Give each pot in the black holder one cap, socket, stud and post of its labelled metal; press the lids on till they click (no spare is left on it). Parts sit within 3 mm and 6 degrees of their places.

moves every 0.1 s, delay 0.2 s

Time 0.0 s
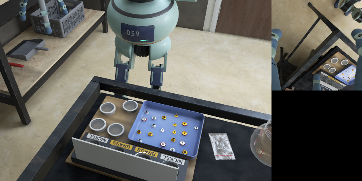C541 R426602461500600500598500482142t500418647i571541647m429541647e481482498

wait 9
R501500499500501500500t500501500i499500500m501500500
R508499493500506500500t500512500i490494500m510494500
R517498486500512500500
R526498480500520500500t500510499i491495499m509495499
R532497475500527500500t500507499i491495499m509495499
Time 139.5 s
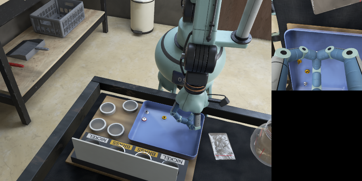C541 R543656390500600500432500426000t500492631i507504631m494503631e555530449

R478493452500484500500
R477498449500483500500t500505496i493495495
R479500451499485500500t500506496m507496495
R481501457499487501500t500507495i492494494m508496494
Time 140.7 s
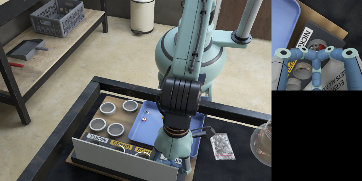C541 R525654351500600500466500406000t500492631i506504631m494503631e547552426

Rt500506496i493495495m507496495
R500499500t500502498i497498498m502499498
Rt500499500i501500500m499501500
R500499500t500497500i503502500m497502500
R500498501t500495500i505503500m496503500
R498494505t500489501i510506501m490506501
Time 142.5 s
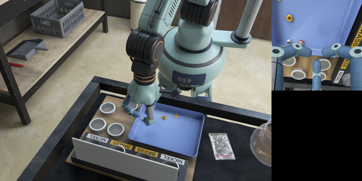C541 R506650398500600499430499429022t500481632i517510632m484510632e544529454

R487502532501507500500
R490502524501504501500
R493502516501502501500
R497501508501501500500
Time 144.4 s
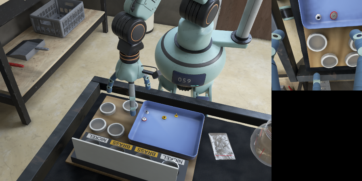C541 R498650418500600500420500440142t500419647i570540647m430540647e544526460

Rt500512501i492495501m508496501
Rt500525505i478488505m521488505
Rt500524504i478487504m521488504
Rt500520502i480489502m519489502
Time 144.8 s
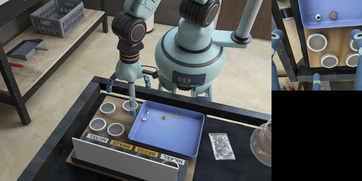C541 R498650418500600500420500440125t500431649i562536649m438536649e544526460

Rt500513499i486492499m514492499
Rt500511497i489494497m511493497
Rt500511496i491495496m509494496
Rm507496497
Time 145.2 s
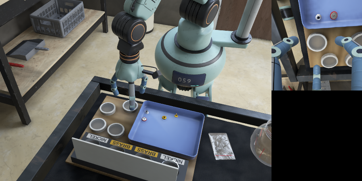C541 R498650418500600500420500440077t500453650i540523649m459524650e544526460

hold
hold
hold
R500508500
R500515500
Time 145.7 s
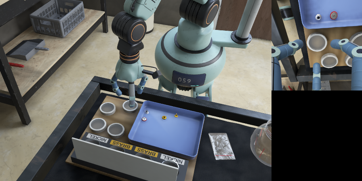C541 R498650418500600500420500440063t500461647i534520646m466520647e544526460

R499520499
R499520499
R500517500
R500512500
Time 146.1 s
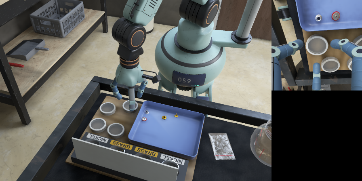C541 R497657418500600500420500440063t500461647i534520646m466520647e540529456

R500506500
hold
hold
Rt500505500i496498500m504498500
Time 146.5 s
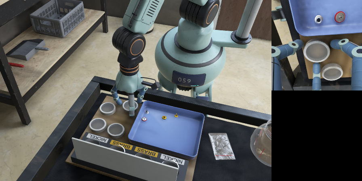C541 R497661418500600500420500440063t500461647i534520646m466520646e539531454

hold
Rt500505500i496497500m504498500
Rt500505500i496497500m504498500
Rt500505500i496498500m504498500
Rt500501500i500500501m501499500
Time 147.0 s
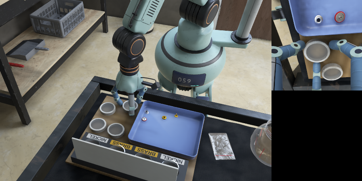C541 R497661418500600500420500440053t500466647i531518646m469518646e539530454

Rt500504498i494496498m506496498
Rt500509497i487492496m513493496
Rt500514495i482490493m517490493
Rm516491494
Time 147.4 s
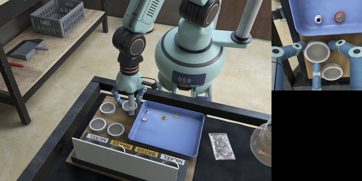C541 R497661418500600500420500440050t500468646i529517646m471517646e539530454

hold
Rt500512496
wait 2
R500492500
R501483499500499500500
R501474494500496500500
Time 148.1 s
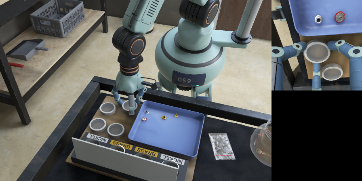C541 R497660418500600500420500440048t500469646i529516646m471516646e539530455

R502469486500493500500
R505472470500490500500
R507477454500487500500
R509488443500485500500
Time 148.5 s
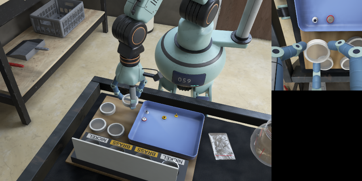C541 R499648411500600500426500433048t500469646i529516646m471516646e544527458

R509496438500483500500
R510500437500483499500
R509500440499484500500
R508501446499486500500
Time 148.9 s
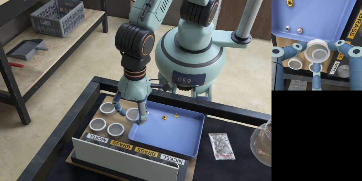C541 R502645384500600501445501417048t500469646i529516646m471516646e542535446

R507502452499489500500
R505504462499492500500
R505505470499494500500
R503507480499496500500
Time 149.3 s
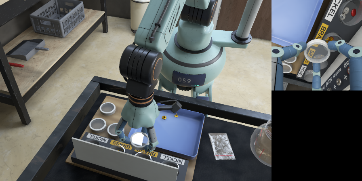C541 R505646363500600501460501408048t500469646i529516646m471516646e540545434

R502508489
R500506495
hold
hold
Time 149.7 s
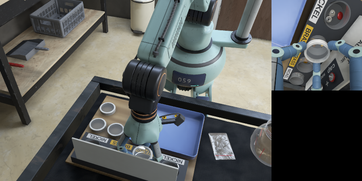C541 R506649357500600500463500407048t500469646i529516646m471516646e539550430

hold
R501503501499500500500
R501506502
R501505501m517492494
R500504500
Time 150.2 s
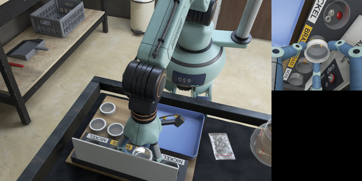C541 R507650357500600499463499407048t500469646i529516646m471516646e539550430

R500504500
R500504500
R500504500
R500503500
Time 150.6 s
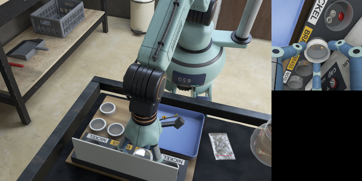C541 R507652358500600499463499407048t500469646i529516646m472517646e539550430

hold
hold
R500501500t500515495i479489491m520490492
R500503500t500524490i468483483m531483484
R500505500t500528487i464480478m535481479
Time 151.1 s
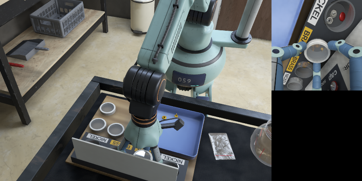C541 R507653357500600499463499407048t500469646i529516646m472517646e539551429

R500505500
R500506500m535480479
R500508500
R500510500
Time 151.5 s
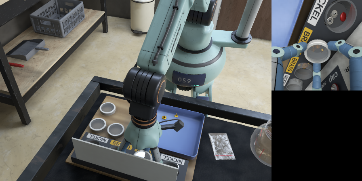C541 R507654358500600499463499407047t500470645i528516646m472517646e539551429

R500512500
R500514499
R500515500
R500501499
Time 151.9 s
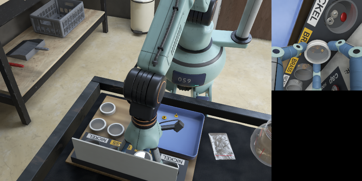C541 R507655358500600498463498407047t500470645i528516645m472516645e539552429

R500500500t500528487i465481480m535481480
hold
hold
hold
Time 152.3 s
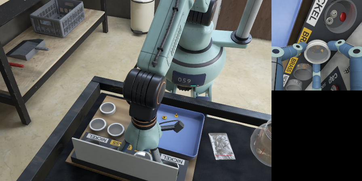C541 R507655357500600499463499407047t500470645i528516645m472516645e539552429

hold
R500500501
R500499501
hold
R500499500
hold
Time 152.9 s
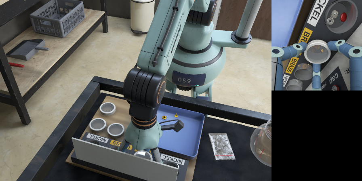C541 R507654358500600499463499407047t500470645i528516645m472516645e539551429

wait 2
R500499500t500515495i481489493m519489493
Rt500501500i499500500m501500500
R500498500t500498500i501501500m499501500
R500497500t500496500i503502500m497502500
R500491500t500496500i503501500m497501500
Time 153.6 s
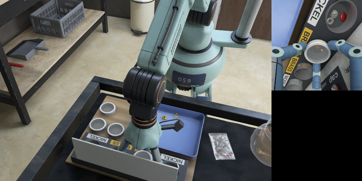C541 R507654358500600499463499407051t500468646i530517646m470517646e539551429

R499485502
R495481510500499500500t500497500
R490481521500498500500t500497500i501501500m499501500
R482488534500498500500m499501500
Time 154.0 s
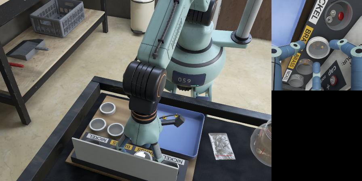C541 R506648359500600499464499407057t500464646i533518646m468518646e540548432

R476496545500498500500t500498500i501501500m499501500
R473500553501497500500t500498501
R472501555501496500500
R471501557501496500500
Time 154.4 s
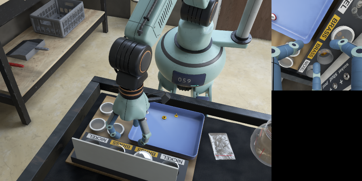C541 R496645378500600498467499405061t500461646i534519646m467519646e538538442

R472501555501497500500
R473500553501497500500
R474501550501497500500
R480509538
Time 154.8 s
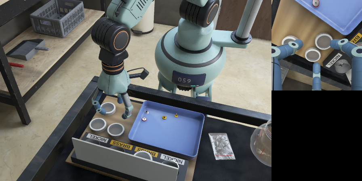C541 R484645403500600499473499404062t500460647i534519646m466519646e536532453

R487516525501499500500
R493519513
R498516504
R500510500
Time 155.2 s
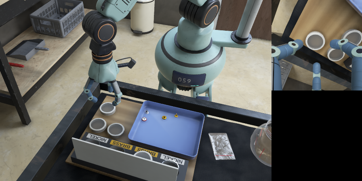C541 R478650415501600499475499403062t500460647i534519646m466519646e532532455

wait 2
R500500500
R500501500
R500506500
R501511499
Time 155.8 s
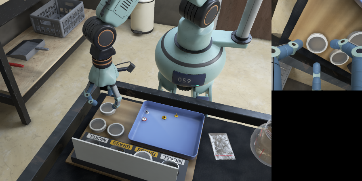C541 R478653415501600500475500403062t500460647i534519646m466519646e531533454

R501515499500499500500
R500516500
R500513500500500501500
R500509500
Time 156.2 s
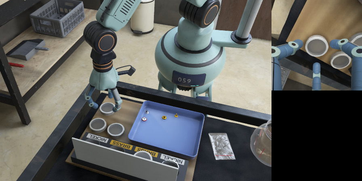C541 R478658415500600500475500403062t500460647i534519646m466519646e529536452

R500505500
hold
hold
Rt500505500i496498501m504498501
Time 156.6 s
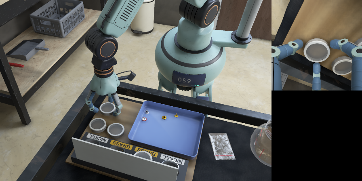C541 R478662415500600500475500403062t500460647i534519646m466519646e528537451

hold
Rt500505500i496498500m504498500
Rt500505500i495498500m505497500
Rt500505500i495497500m505497500
Rt500501500i499500500m501500500
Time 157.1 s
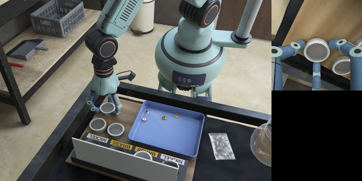C541 R478661415500600500475500403053t500465647i531517647m470517647e528537451

Rt500505498i492496497m507496497
Rt500511497i486492495m513492495
Rt500514495i482489493m517490493
hold
hold
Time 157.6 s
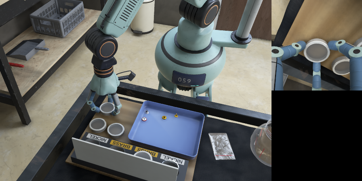C541 R478662415500600500475500403049t500467647i529517646m472516646e528537451

hold
R500493499
R500484498
R500474495
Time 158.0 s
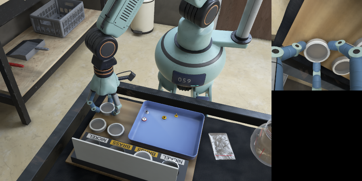C541 R478661415500600500475500403048t500468646i529517646m473516646e529536451

R498468488
R495470472
R493478456
R491488446
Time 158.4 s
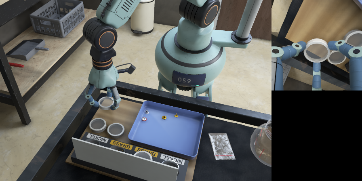C541 R477649411499600500475499403048t500468646i529517646m473516646e532534453

R490496443
R491500447
R493502455
R494504463
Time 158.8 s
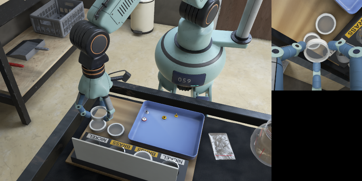C541 R473645387500600500475500403048t500468646i529517646m473516646e527544442

R495506470
R497508479
R498508488
R499505496
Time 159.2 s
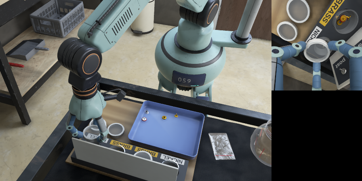C541 R471647372500600500475500403048t500468646i529517646m473516646e523555434

hold
hold
Ri484489494m516491494
R499501500
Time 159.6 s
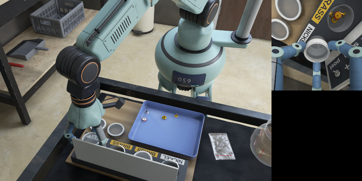C541 R470649370500600500475500403048t500468646i529517646m473516646e523556434

R499503500
R499506499
R499506499
R499505500
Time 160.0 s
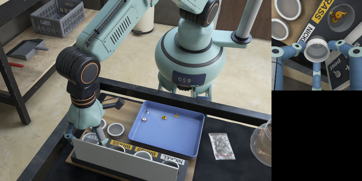C541 R470650370500600500475500403048t500468646i529516646m473516646e522557433

R500503500
R500503500
R500503500
R500503500
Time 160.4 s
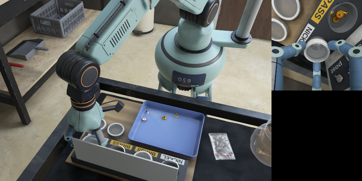C541 R470652370500600500475500403048t500468646i529516646m473516646e522557433

R500502500
hold
hold
Rt500516494i480486491m519488491
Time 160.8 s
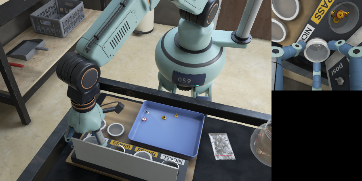C541 R470653370500600500475500403048t500468646i529516646m473516646e522558433

R500502500t500526489i469480483m530482483
R500505500t500529486i465478478m534480479
R500506500t500530486i464478478
R500506500
R500508500t500529487
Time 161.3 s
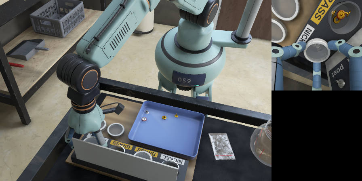C541 R470654370500600500475500403047t500469646i529516646m474516645e522558432

R500511500
R500513500
R500514500i464480479m533480480
R500516500
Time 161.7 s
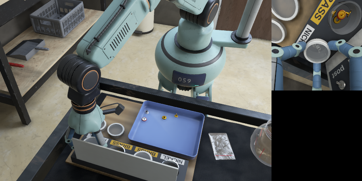C541 R470654370499600499475499403047t500469646i529516646m474516645e521558432

R500501499
hold
hold
hold
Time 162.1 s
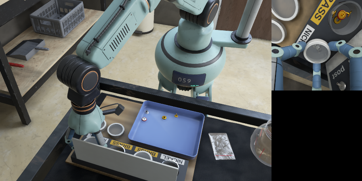C541 R470655370500600500475500403047t500468646i528518646m474515645e521559432

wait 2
R500499501
R500498501
hold
R500499500
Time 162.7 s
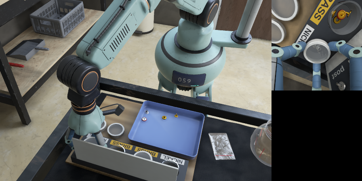C541 R470654370500600500475500403047t500469646i528518646m474515645e522558432

hold
hold
R500499500t500522491i473482486m527485486
Rt500508498i490493497m510495497
R500498500t500499500i501500500m499500500
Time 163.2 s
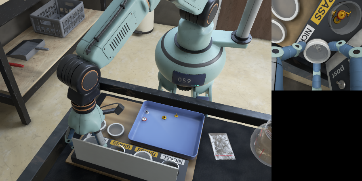C541 R470654370500600500475500403047t500468646i528518646m474515645e522558432

R500497500t500497500i502502500m497501500
R500493500t500496500i503503500m496502500
R500487501500501500500t500495500i504502500m494503500
R501481507500503499500i503501500m495503501
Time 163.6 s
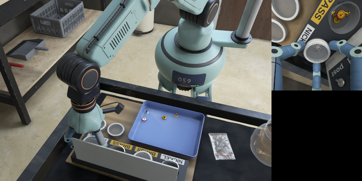C541 R470652370500600500475500403054t500465646i531519646m471517646e522557433

R501479514500506499500i502500500
R501486528500509500500
R502495540500511500500
R502500545501512500500
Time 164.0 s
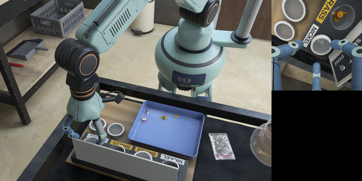C541 R470645377500600499467499406062t500461646i534520646m466519647e524550438

R502503543501512500500
R502511532501510499500
R501518519500507499500
R500519508500504500500
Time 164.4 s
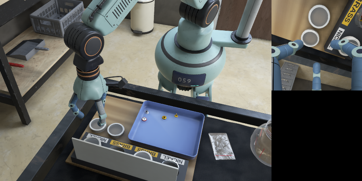C541 R471647394500600500451500413062t500461646i534520646m466519647e527541446

R500514502
R500508500
R500503500
hold
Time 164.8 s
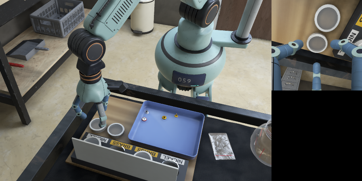C541 R471653396500600500448500414062t500461646i534520646m466519647e526542445

hold
R500505499
R500512499
R500516499
R500516500501501500500
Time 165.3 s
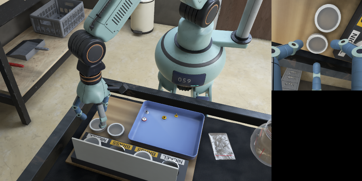C541 R471655396500600500448500414062t500461646i534520646m466519647e525543444

R500513500
R500510500500500500500
hold
R500501500
